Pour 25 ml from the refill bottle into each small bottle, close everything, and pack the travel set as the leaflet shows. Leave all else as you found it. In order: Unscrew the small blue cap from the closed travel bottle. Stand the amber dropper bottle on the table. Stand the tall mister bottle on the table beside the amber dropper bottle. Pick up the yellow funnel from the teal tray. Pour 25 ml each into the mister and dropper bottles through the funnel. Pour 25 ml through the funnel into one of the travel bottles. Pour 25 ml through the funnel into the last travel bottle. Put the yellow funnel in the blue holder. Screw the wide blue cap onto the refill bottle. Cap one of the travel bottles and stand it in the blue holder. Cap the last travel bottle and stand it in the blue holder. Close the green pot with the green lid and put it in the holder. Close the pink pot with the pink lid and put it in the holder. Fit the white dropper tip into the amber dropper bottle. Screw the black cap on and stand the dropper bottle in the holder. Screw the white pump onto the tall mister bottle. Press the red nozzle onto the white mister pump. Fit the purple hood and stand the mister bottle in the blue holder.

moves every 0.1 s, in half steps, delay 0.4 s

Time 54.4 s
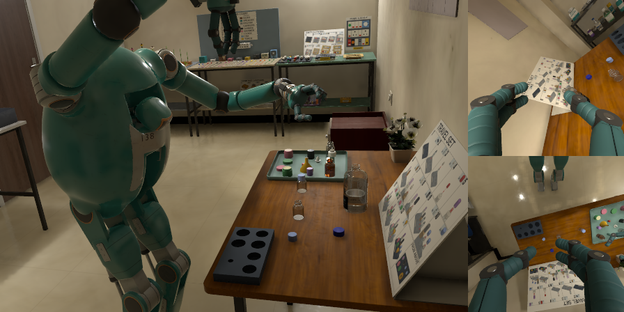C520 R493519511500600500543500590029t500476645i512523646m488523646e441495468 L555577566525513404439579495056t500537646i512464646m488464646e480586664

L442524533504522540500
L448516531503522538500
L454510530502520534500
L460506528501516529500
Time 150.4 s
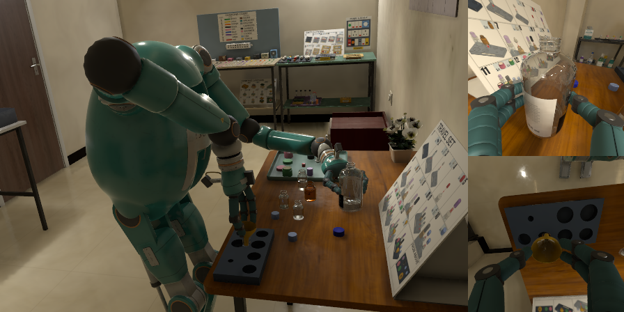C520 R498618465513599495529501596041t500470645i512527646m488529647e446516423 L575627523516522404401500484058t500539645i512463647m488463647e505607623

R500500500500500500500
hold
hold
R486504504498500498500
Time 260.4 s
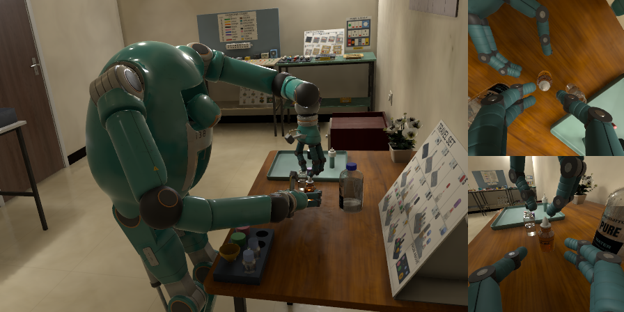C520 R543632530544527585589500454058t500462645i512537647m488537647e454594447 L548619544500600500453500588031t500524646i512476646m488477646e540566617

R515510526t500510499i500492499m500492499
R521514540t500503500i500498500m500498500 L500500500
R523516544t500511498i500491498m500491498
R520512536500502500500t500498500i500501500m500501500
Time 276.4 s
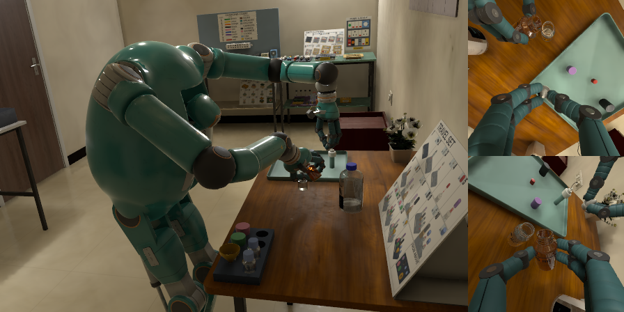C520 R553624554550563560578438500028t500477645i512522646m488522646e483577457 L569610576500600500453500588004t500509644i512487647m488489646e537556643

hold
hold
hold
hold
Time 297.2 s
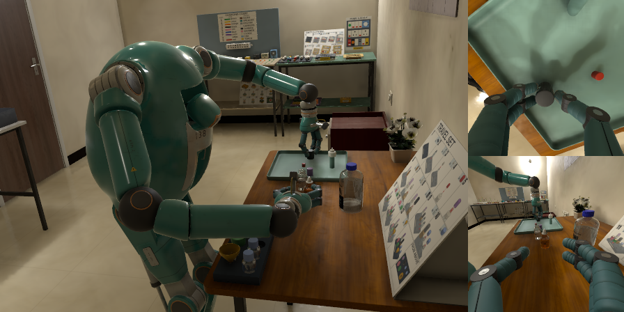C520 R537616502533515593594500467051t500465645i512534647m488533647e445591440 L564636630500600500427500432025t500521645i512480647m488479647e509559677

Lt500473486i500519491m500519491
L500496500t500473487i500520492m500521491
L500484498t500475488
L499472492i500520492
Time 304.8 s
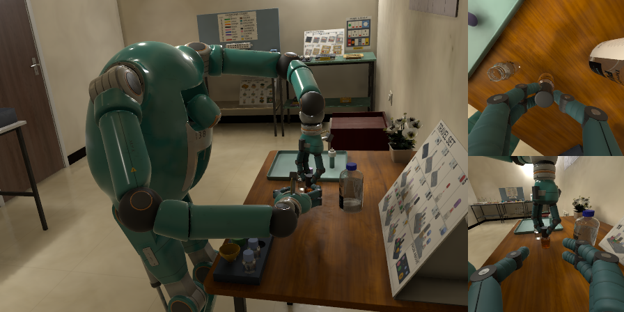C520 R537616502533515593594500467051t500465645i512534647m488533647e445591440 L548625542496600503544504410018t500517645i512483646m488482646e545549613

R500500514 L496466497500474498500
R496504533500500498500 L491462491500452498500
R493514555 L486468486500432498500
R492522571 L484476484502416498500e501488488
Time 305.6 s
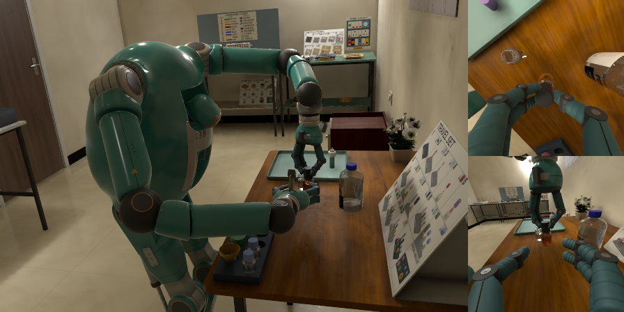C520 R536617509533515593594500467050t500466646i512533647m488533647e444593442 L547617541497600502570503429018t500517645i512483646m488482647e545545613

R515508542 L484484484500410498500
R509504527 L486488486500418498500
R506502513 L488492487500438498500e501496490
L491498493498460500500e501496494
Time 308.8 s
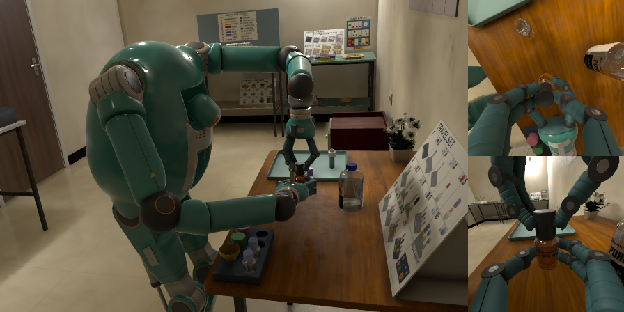C520 R540623532533515593594500467028t500479645i512524647m488524646e452599451 L540610533496600501578503438017t500518645i512483646m488483646e545542607

hold
hold
L500500498502530500500
L500500498502556500500
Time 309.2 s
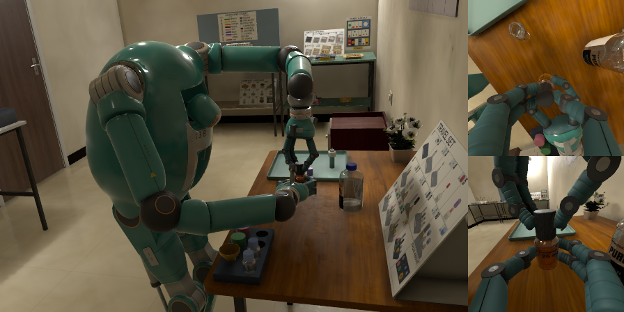C520 R540623532533515593594500467028t500479645i512524647m488524646e452599451 L540610533496600501569503428017t500518645i512483646m488483646e545542607

R500500500500498500500 L500500500500540500500
L500500500500514500500
hold
hold
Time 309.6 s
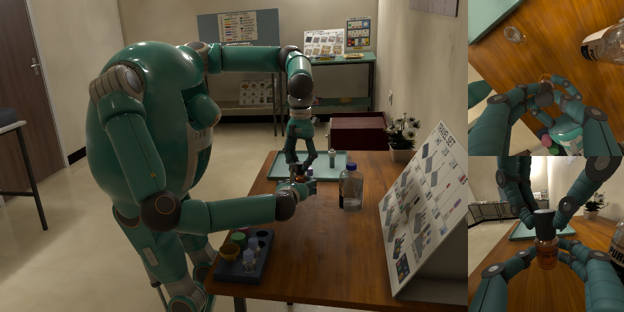C520 R540623532533515593594500467028t500479645i512524647m488524646e452599451 L540610533497600502559504419017t500518645i512483646m488483646e545542606

R500500500500500502500t500522491i500481494m500482494 L500500500500502500500
Rt500508498i500493499m500494499
Rt500499500i500501500m500501500
R500500500500498498500t500498500i500502500m500502500 L500500500500502500500
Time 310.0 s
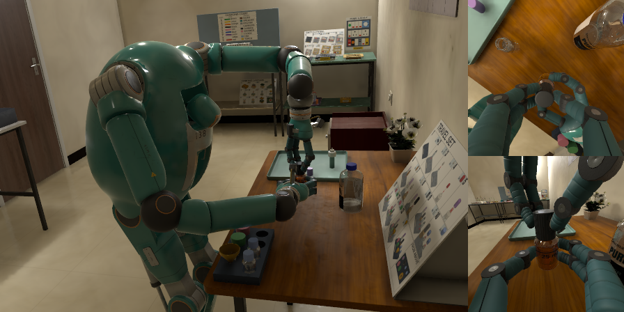C520 R540623532532515593594500467028t500479645i512524647m488524646e452599451 L540610533497600503544504410017t500518645i512483646m488483646e545542605

Rt500498499i500503500m500503500 L500500500500518500500
R500500498t500497499i500504500m500504500 L500500500500532498500
R497498490t500491500i500507500m500507500 L500500500500522498500
R493496479t500492500i500505500m500505500
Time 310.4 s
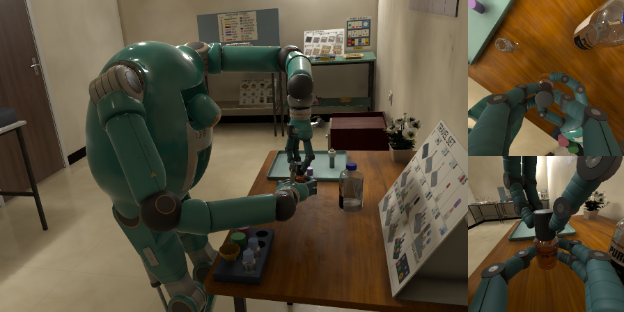C520 R540623532533515593594501467030t500477646i512524647m488525646e452598451 L540610533497600503543504410017t500518645i512483646m488483646e545542605

R489492459m500503500
R487490441t500498500 L498498496
R491486423 L490498487500498500500
R499482409 L483498472
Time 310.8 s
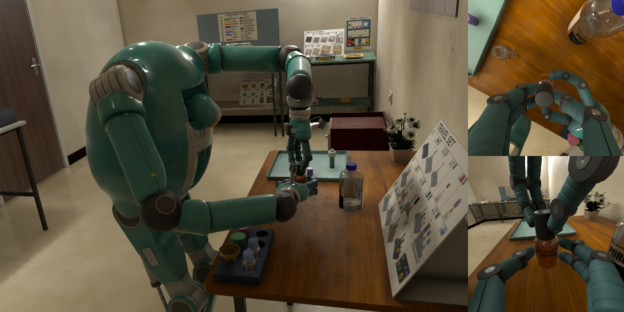C520 R540623531532515594595500468039t500473645i512529647m488529646e452598451 L540610533498600503529503404017t500518645i512483646m488483646e545542605

R506480399 L470498451500498500500
R511482394e503470471 L458498433500498500500e490498433
R511484392e511468475 L450500421500496500500e482500420
R511486390 L446502418498496500500e476504416
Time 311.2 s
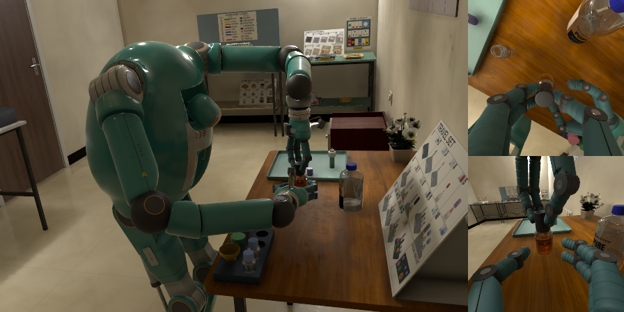C520 R538621519532515593595500467048t500467645i512532647m488532646e447596446 L539610532498600503529503404017t500518645i512483646m488483646e545542604

R513488390 L446502418498496500500
R511496390 L446506418
R512498396 L446508416500498500500
R511500404 L446510416500496500500
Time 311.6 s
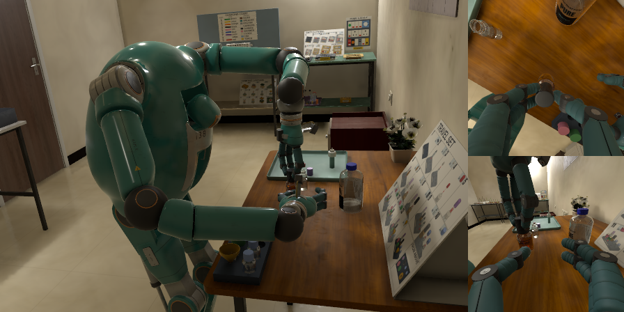C520 R539617499532515594595500468048t500467645i512532647m488532646e448590440 L532610521498600503531504405017t500518645i512483646m488483646e543542590

R508500429 L448510418498496498500
R506502453 L448514420
R504502479 L448514422498498498500
L453514429498496500500
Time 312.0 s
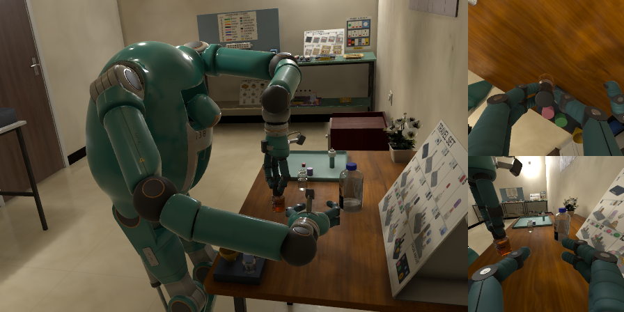C520 R541615474532515594595500468048t500467645i512532647m488532646e455584438 L520611502497600503533504406017t500518645i512483646m488483646e534544571

L465512446
L478508466
L490502483
hold
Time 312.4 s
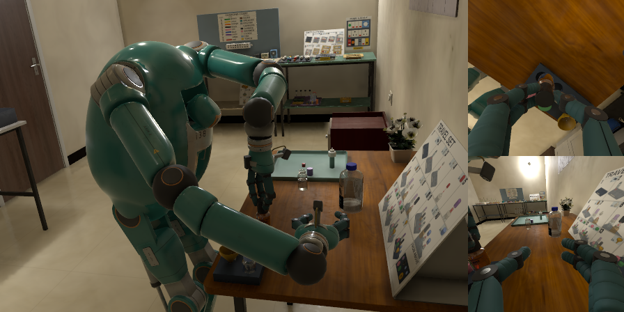C520 R543615460532514594595500468048t500467645i512532647m488532646e464580441 L507614482498600503536503407017t500518645i512483646m488483646e520547554

hold
hold
hold
hold
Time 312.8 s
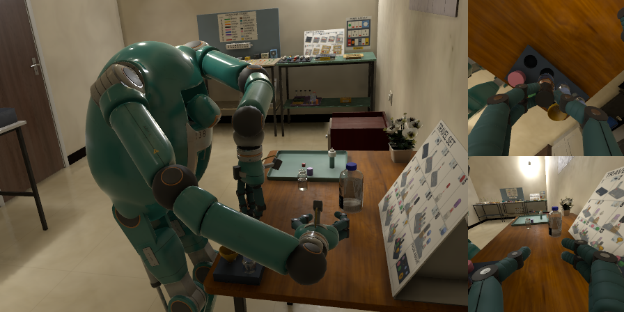C520 R543615460532515594595500468048t500467645i512532647m488532646e464580441 L501616474497600502537503407017t500518645i512483646m488483646e511548546

L506506503
L511510505
L511510505
L508508503
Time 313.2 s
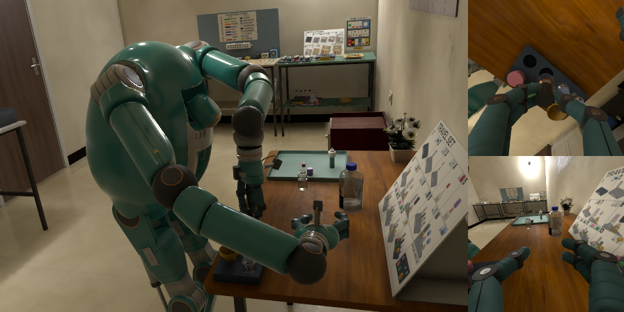C520 R543615460532515594595500468048t500467645i512532647m488532646e464580441 L501616474498600502537503407017t500518645i512483646m488483646e511548546

L504510502e500498500
L502512500
L500510500
R500500500 L500510500
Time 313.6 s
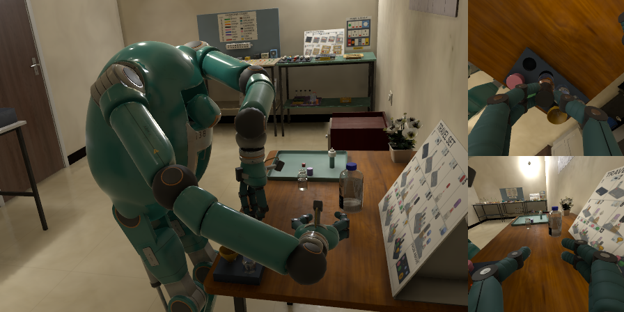C520 R543615460532515594595500468048t500467645i512532647m488532646e464580441 L503617474497600502537503407017t500518645i512483646m488483646e512549547

hold
hold
hold
L500506500
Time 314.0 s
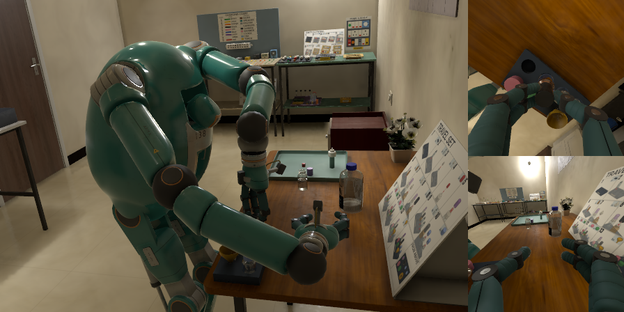C520 R543615460532515594595500468048t500467645i512532647m488532646e464580441 L503620474497600502537503407017t500518645i512483646m488483646e511549547

L500512500
L498512500
L498508500
L500504500
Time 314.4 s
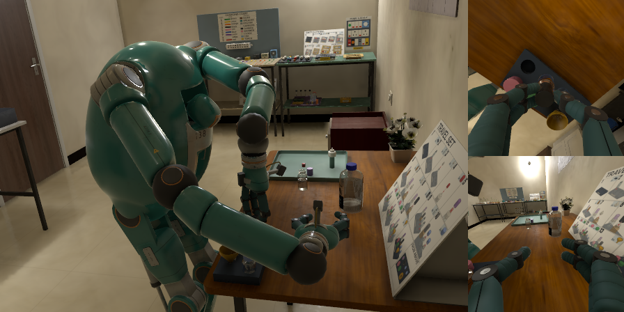C520 R543615460532515594595500468048t500467645i512532647m488532646e464580441 L503621474497600502537503407017t500518645i512483646m488483646e511549547

hold
hold
hold
hold
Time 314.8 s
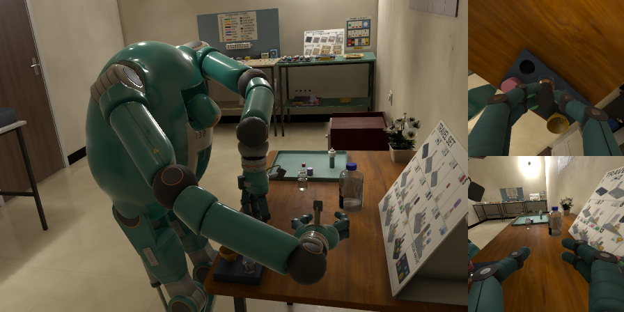C520 R543615460532515594595500468048t500467645i512532647m488532646e464580441 L503623475497600502537503407017t500518645i512483646m488483646e511551547

Lt500483493i500513495m500515494
L500500500500502500500t500497499i500502499m500503499
Lt500501500i500499500m500499500
L500500500500498500500t500502500i500498500m500498500
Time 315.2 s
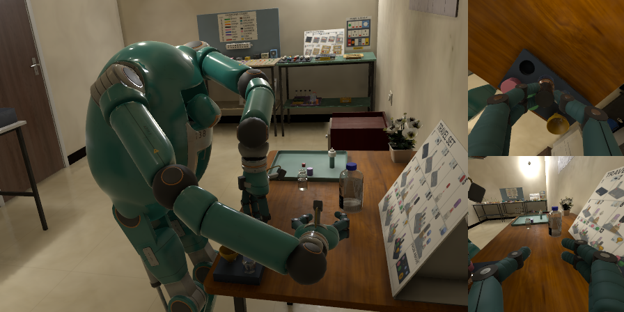C520 R543615460532515594595500468048t500467645i512532647m488532646e464580441 L503623474497600502537503407017t500518645i512483646m488483646e511551547

Lt500503500i500497500m500497500
Lt500506500i500494500m500494500
Lt500507500i500492500m500492500
L500498500t500505500i500494500m500494500
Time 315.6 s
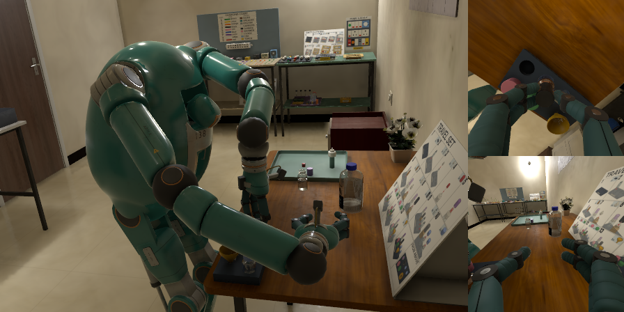C520 R543615460532515594595500468048t500467645i512532647m488532646e464580441 L503623474497600502536503407021t500519645i512482646m488482646e511551547

L500486502m500497500
L503472506500494498500
L513462521500474498500
L525462541500454500500
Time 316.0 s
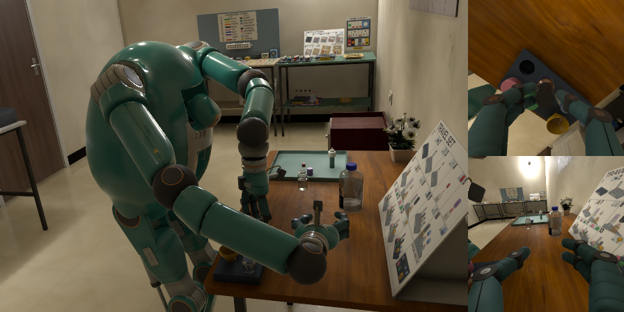C520 R543615460532515594595500468048t500467645i512532647m488532646e464580441 L503623474497600502537503407031t500525645i512477646m488476647e511551547

L538476564502430500500e570486560
L548492581502410500500e573494574
L553500588502400500500e569502584
L553500590502398500500e561502589
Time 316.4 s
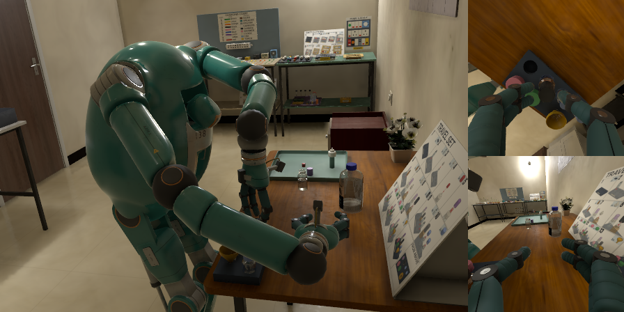C520 R543615460532515594595500468048t500467645i512532647m488532646e464580441 L504618476498600501545502411037t500527645i512473646m488473647e515548549

L551504593502398500500e553504590
L553504592502396500500e545506593
L553500590502396500500e537504592
L553502590502396500500e531504593
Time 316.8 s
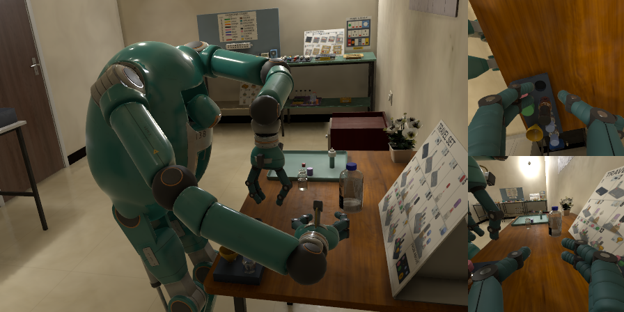C520 R543615460532515594595500468048t500467645i512532647m488532646e463580440 L514614493499600501589502454037t500527645i512473646m488473647e530547565

L553502590502398500500
L555500590500398500500
L553502590500398500500
L553502590502398500500
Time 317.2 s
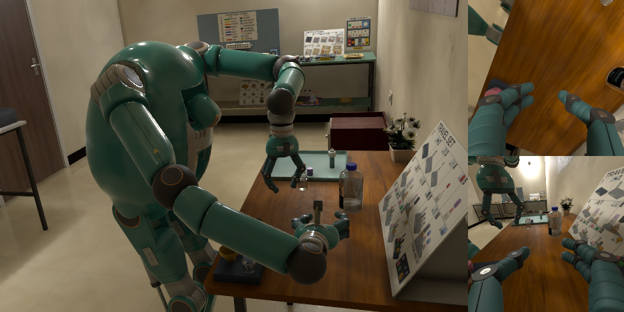C520 R543615460532515594595500468048t500467645i512532647m488532646e464580441 L525615511499600501598501521037t500527645i512473646m488473647e541547585

L553502592502396500500e499496591
L553502592500396500500e495492589
L553502592500398500500
L553502592502398500500
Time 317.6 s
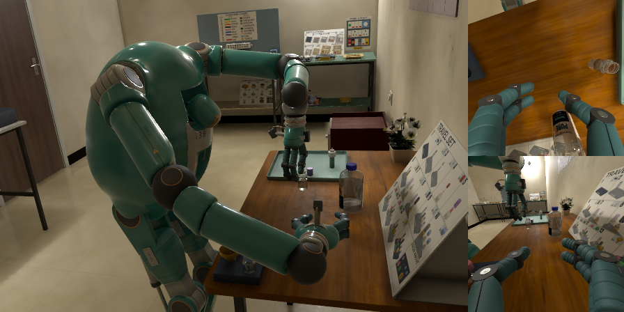C520 R543615460532515594595500468048t500467645i512532647m488532646e463580440 L538615533499600500547500588037t500527645i512473646m488473647e545549607

L553500590502398500500
L553502590500398500500
L553502592500398498500
L553500592500398498500e475484563
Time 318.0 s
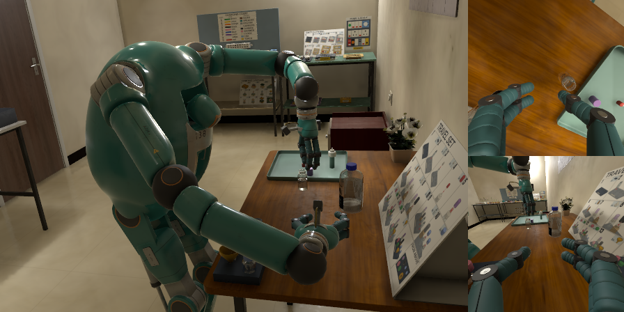C520 R543615460532515594595500468048t500467645i512532647m488532646e464580441 L549616553499600500471500596037t500527645i512473646m488473647e544548627

L553500592500398500500e475482557
L553502592500398500500e474488551
L551504587500402498500e475492543
L546506581500410498500e480492535
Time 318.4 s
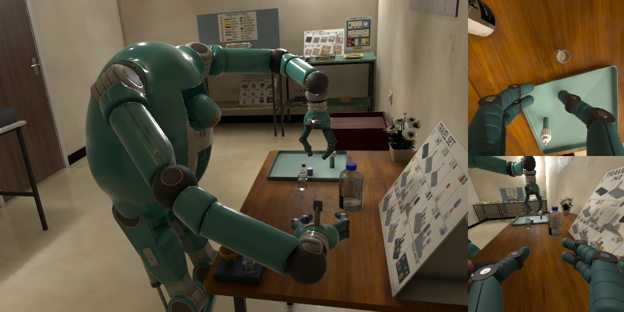C520 R543615460532515594595500468048t500467645i512532647m488532646e463580440 L561616573499600500412499548037t500527645i512473646m488473647e539547643

L535504560500432500500
L521506538500456500500
L512502519500478498500
hold
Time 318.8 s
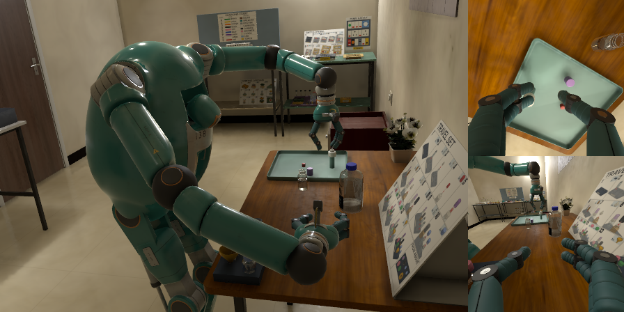C520 R543615460532515594595500468048t500467645i512532647m488532646e464580441 L573616593500600500404500473037t500527645i512473646m488473647e533544655

hold
hold
L498512498t500498500i500501500m500501500
L498524498t500495499i500504499m500504499
